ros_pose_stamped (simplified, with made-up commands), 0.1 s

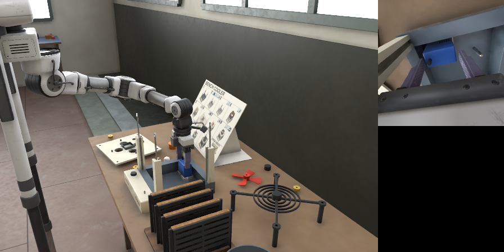R 682 -193 75, 0 0 -100, 0 -100 0, 69. Base. Camera 231 -1260 725, 38 84 -40, 91 -42 -2
pose: {position: {x: 0.6817, y: -0.1926, z: 0.0750}, orientation: {x: 1.000, y: -0.002, z: -0.002, w: 0.001}}
gripper: {position: 0.0693}
base: {forward: 0.0000, left: 0.0000, turn_left: 0.000}

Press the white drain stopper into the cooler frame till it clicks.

pose: {position: {x: 0.6812, y: -0.1917, z: 0.1129}, orientation: {x: 1.000, y: -0.002, z: -0.002, w: 0.000}}
base: {forward: -0.0002, left: -0.0001, turn_left: 0.000}
